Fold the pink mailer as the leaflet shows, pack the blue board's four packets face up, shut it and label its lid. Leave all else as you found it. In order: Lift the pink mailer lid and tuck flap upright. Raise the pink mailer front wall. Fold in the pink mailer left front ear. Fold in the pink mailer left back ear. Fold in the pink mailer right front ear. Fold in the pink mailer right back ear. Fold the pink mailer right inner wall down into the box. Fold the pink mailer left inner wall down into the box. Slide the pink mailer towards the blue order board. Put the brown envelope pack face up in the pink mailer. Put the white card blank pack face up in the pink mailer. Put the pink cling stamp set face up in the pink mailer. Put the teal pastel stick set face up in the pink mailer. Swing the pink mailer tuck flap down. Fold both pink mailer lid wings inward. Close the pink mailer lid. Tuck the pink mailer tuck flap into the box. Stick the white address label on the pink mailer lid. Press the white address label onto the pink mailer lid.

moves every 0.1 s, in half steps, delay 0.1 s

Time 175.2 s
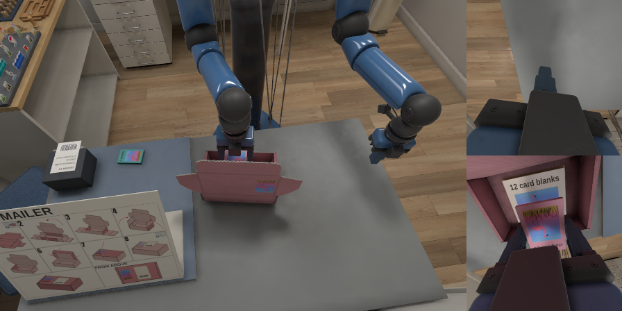C560 R500662341500600500400500505069e474614416 L605671345500600500400500507000e582611421

R551538473
R525524487
hold
hold
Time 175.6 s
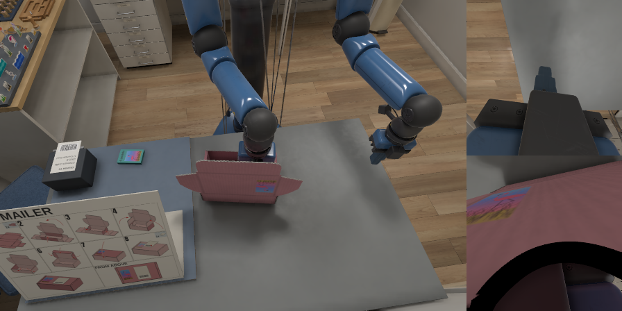C560 R512669334500600501400500505069e480611408 L605672344500600500400500507000e582611421

hold
hold
hold
R502516496
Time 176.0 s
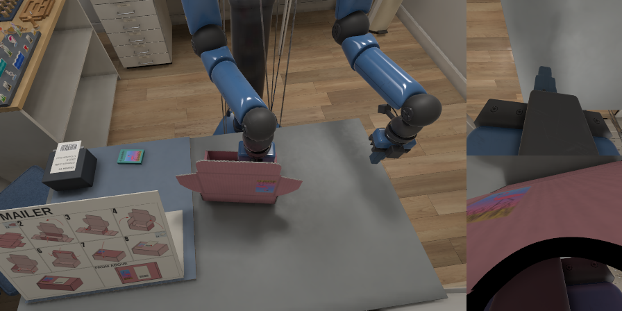C560 R511669335500600500400500505069e480611408 L605671345500600500400500507000e582611421

R502534493
R502546496
R500548500
R500546500
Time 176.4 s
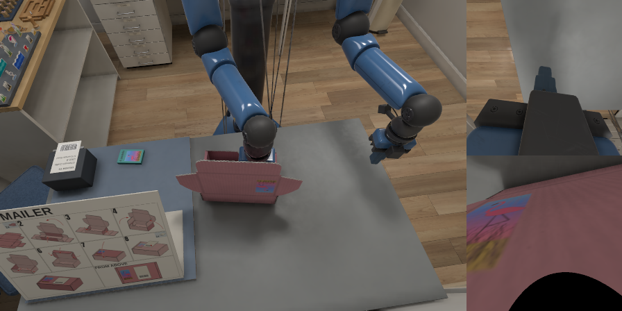C560 R512676334500600501400500505069e480610407 L605671344500600500400500507000e582611421

R500538500
R500526500
R500516500500498500510
R500508500
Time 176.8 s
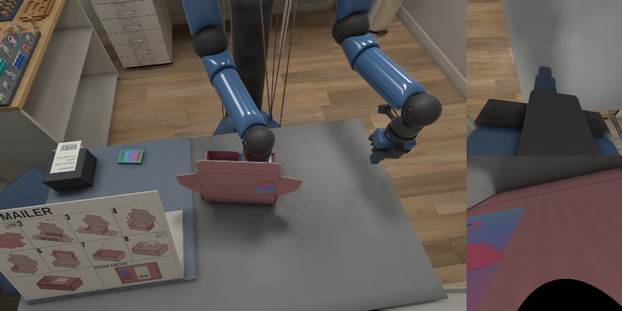C560 R512685334500600500400500505069e481609405 L605672344500600500400500507000e582611421

hold
hold
hold
hold
R498478501
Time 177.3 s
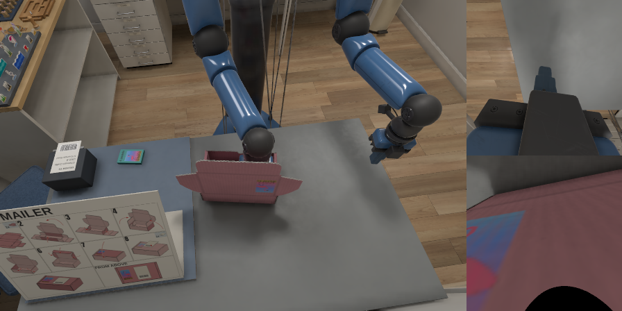C560 R512686334500600500400500505079e481609405 L605671344500600500400500507000e582611421

R500454500
R500432500
R495422504500504500496
R472440507500520500500
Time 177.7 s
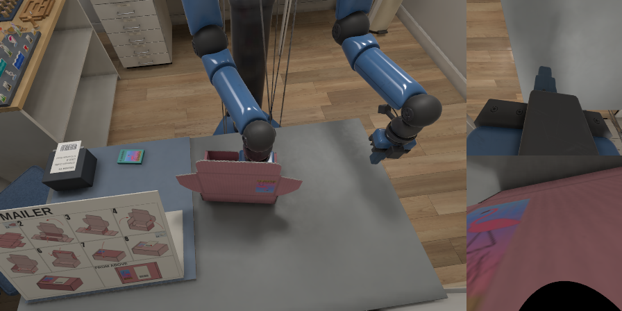C560 R512677334500600500400500505079e480610407 L605672344500600500400500507000e582611421

R448466512500536500500
R423482517500542500500
R407488520500542500500
R397494523501544502500
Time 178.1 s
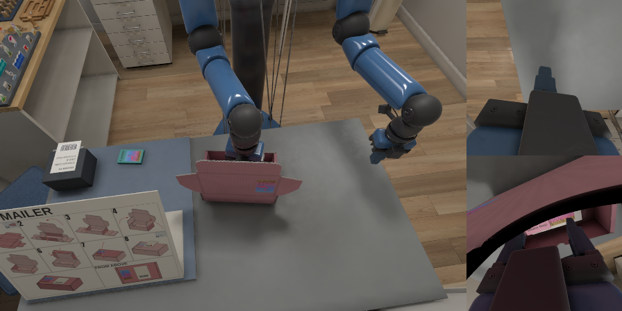C560 R501667336500600500404501527075e475613412 L605672344500600500400500507000e583611421

R391498525501542502500
R390502527500540500500
R388504525500540500500
R388508525501538502500
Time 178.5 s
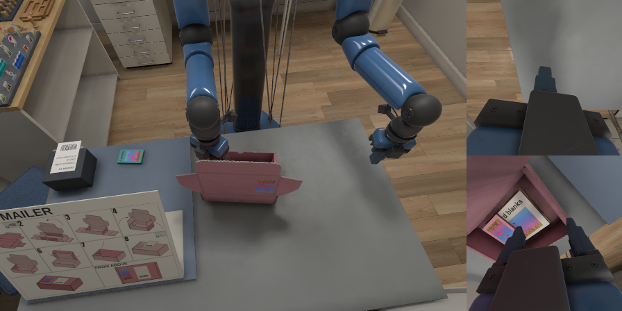C560 R477667342501600500418501557075e468615421 L605671344500600500400500507000e582611421

R387510526501536502500
R385512525500536503500
R385514525500538503500
R388516525501538502500
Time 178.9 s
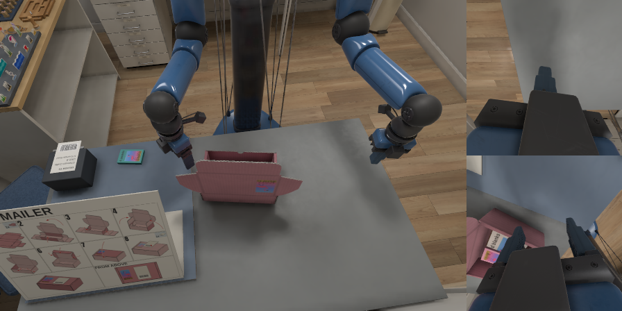C560 R452669348501600500438501578075e464616427 L605671344500600500400500507000e583611421

R388518525501538502500
R389520522500540503500
R391522523500542503500
R400522521500542500500
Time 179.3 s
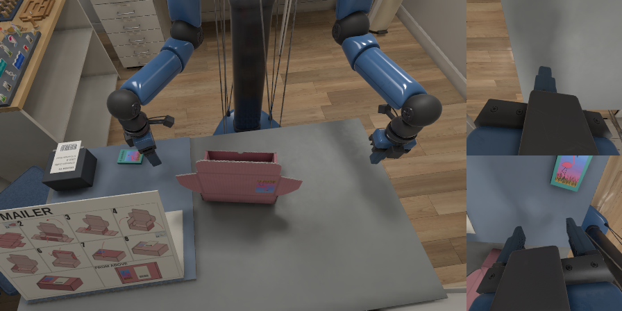C560 R427673354501600500464500593075e460616427 L605671344500600500400500507000e583611421

R413522517500542500500
R432518515500538503500
R452516511500530503500
R475508505501518502500
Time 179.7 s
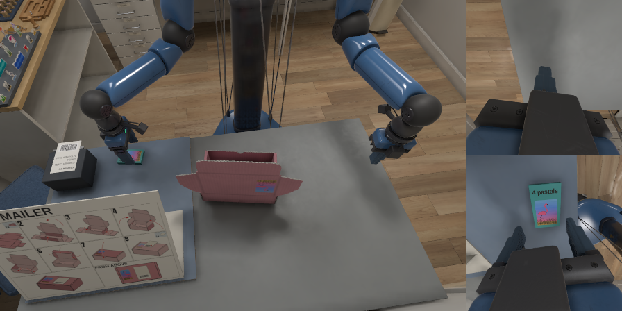C560 R408677359501600500495500600075e455615423 L605671344500600500400500507000e582611421

R493502501
hold
hold
R497520500
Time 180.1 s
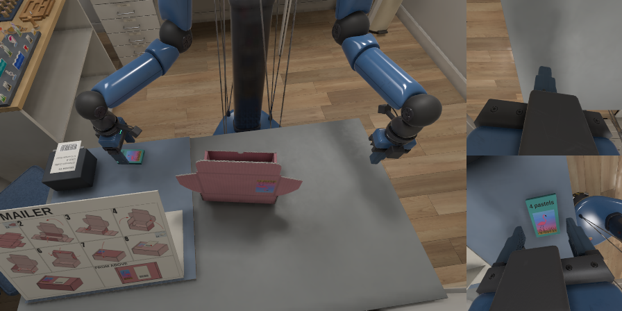C560 R405679359500600500503500600075e453615422 L605672344500600500400500507000e582611421

R494540499500498500500
R496542501
R498536501
R500522500
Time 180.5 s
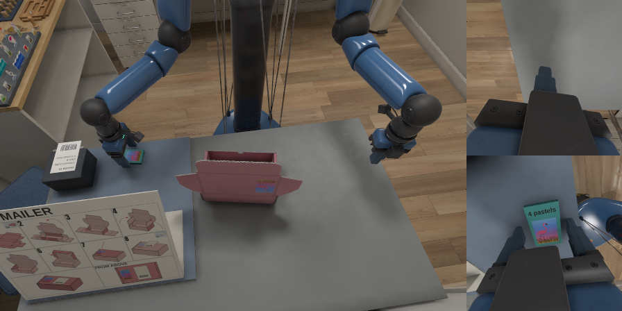C560 R404686359500600500502500600075e453614422 L605671344500600500400500507000e582611421

R500508500498500501476
hold
R501502502
hold
